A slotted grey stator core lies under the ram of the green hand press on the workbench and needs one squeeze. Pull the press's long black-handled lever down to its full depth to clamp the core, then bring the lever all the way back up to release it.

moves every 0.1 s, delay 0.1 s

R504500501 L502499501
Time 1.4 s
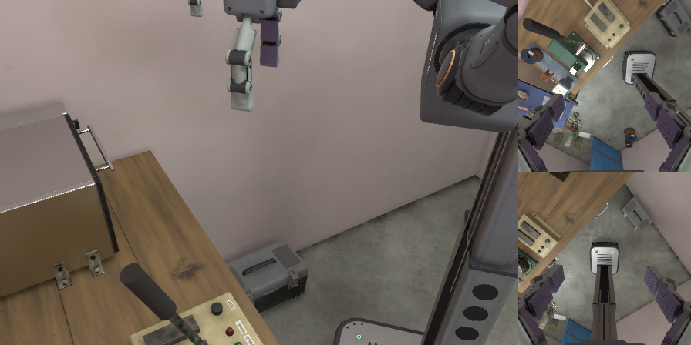C538 R471588510500600500527500596106e548558520 L499568381500600500526500596106e576537371

L495510499497498504500
L483527496493494509500
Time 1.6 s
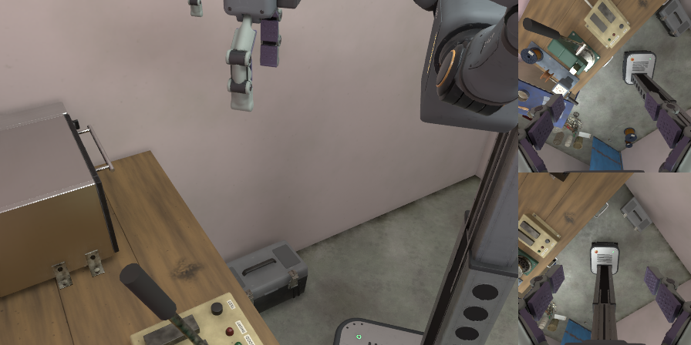C538 R471588510500600500527500596106e548558520 L499568381500600500526500597106e576537371

L472542491490491514500
L465548487488491517500
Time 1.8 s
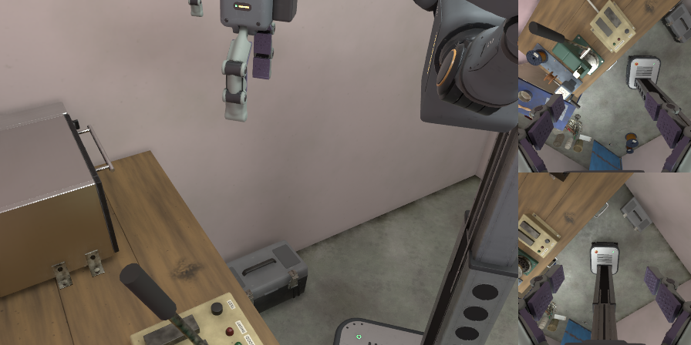C538 R471588510500600500527500596106e547559520 L495574380494600495522506597106e576540369

L462546486488492519500
L461542487488494520500
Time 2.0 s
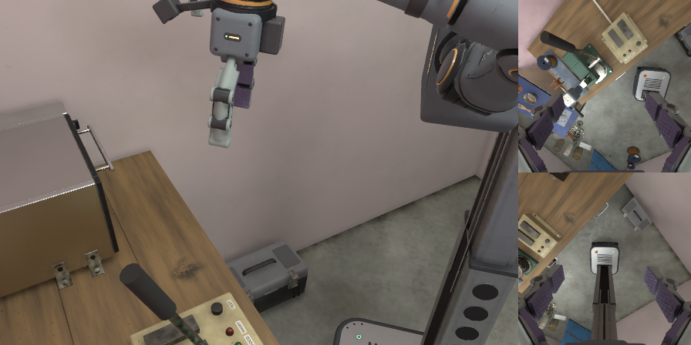C538 R471588510500600500527500596106e547559520 L489582377485598488516514598106e574546364

L461537490489495521500
L461532492490496521500
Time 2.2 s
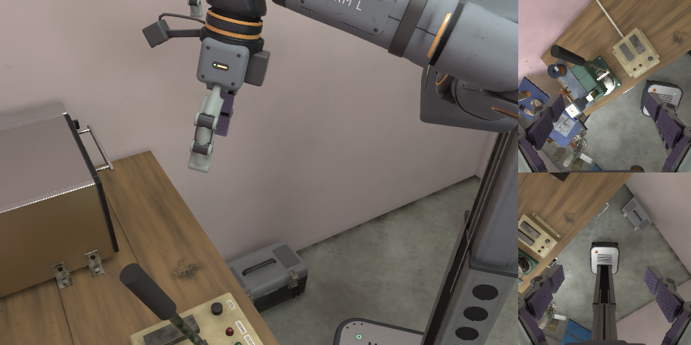C538 R471588510500600500527500596106e547559520 L482590375475595481510522597106e572554360

Re502498500 L462527495490496521500
L462524496491496521500e476564494
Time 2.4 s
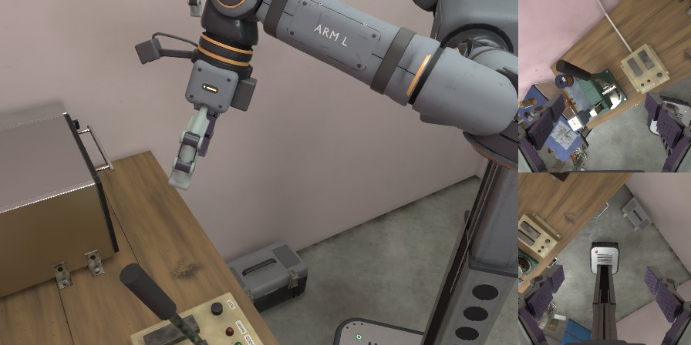C538 R471588510500600500527500596106e547559520 L475595373465590475505529596106e568564357

L464520498492495521500e479555498
L466518499493494521500
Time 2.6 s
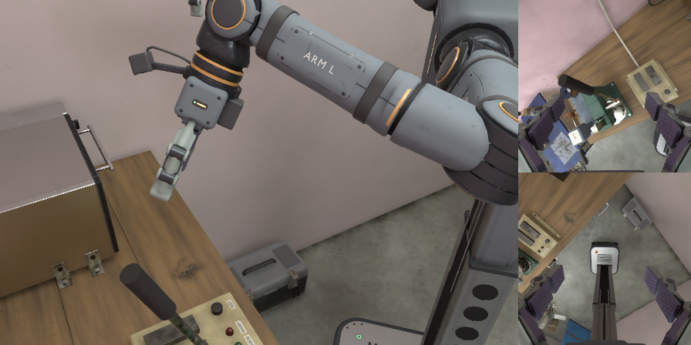C538 R471588510500600500527500596106e548558520 L468599372455584470499534594106e564574355

L469516500493493521500e486543504
L473513501493492521500e482558508
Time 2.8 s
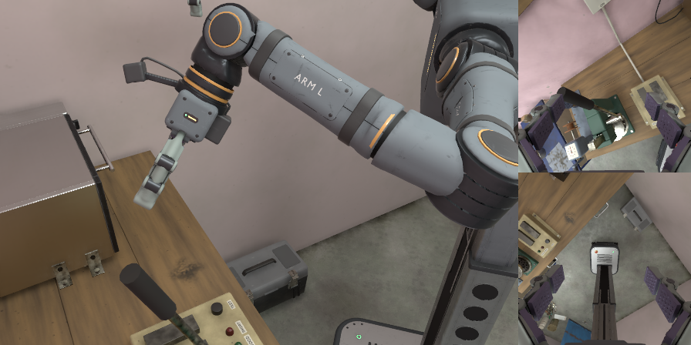C538 R471588510500600500527500596106e547559520 L462603372447577464491537593106e561582355

L477511503494491521500e480567513
Re501498500 L481509503495489521500e481567520
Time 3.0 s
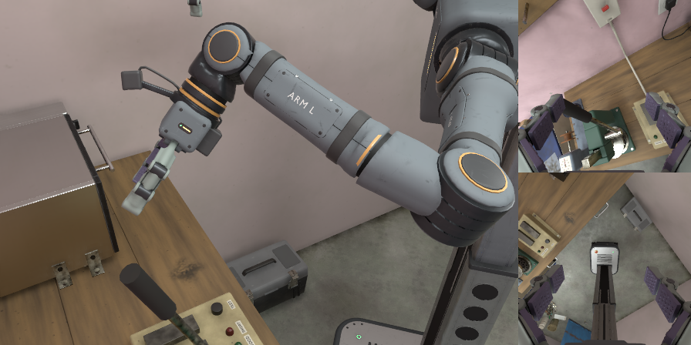C538 R471588510500600500527500596106e547559520 L457605372440569459483538591106e559590356

L486509503495488520500e483563524
Re502498500 L490508503496487519500
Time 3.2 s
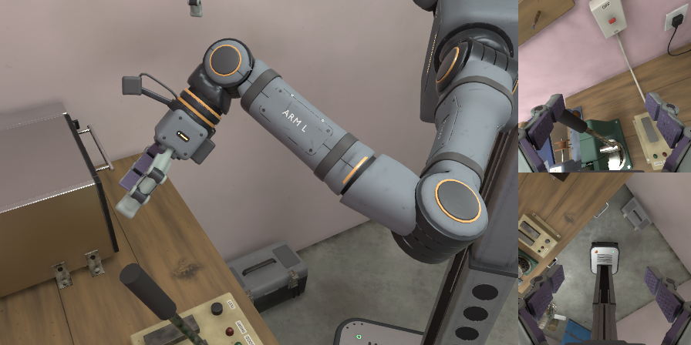C538 R471588510500600500527500596106e547559520 L453607373435560454472538588106e555601359

L496508503496485518500
L501509503496484517500
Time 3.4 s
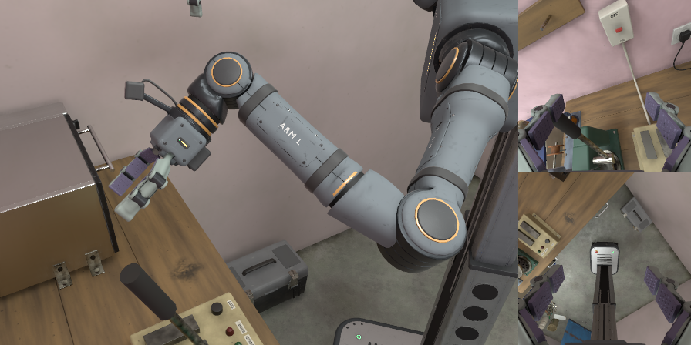C538 R471588510500600500527500596106e547559520 L451609373433552448462536585106e553611363

L507509503496482516500
L512510504496481514490
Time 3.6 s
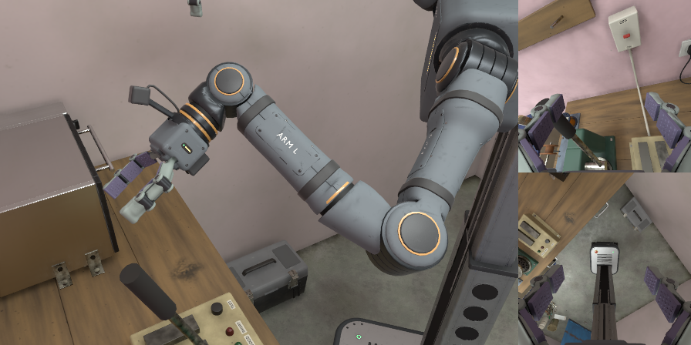C538 R471587510500600500527500596106e548558520 L451610374433545440451533580106e551620368

L517511505497480513500
L522513506497479512480
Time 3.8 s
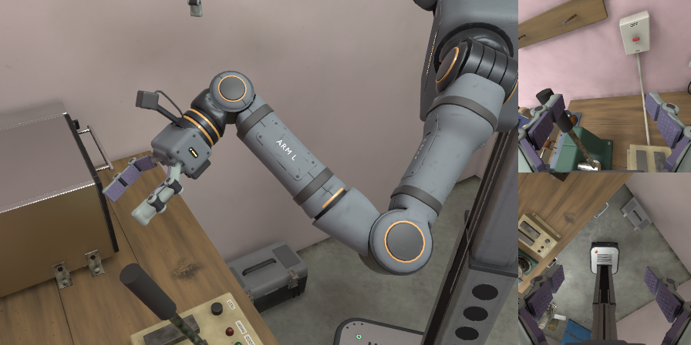C538 R471588510500600500527500596106e547559520 L452612374437538432440530574105e550628375

L528514506496478511500
L533515507496477509484
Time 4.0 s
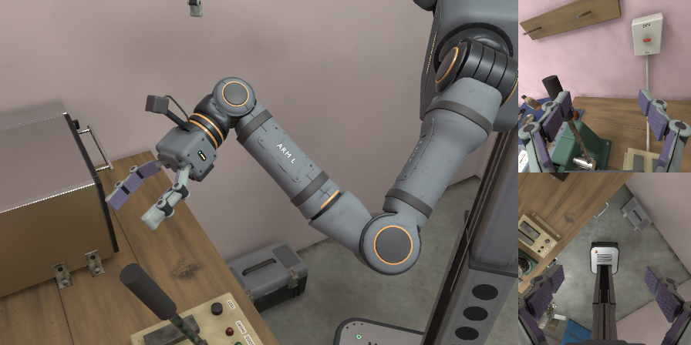C538 R471588510500600500527500596106e547559520 L456614375443533425429527565087e550636382

L537515507495476508500
L540516507494476506485
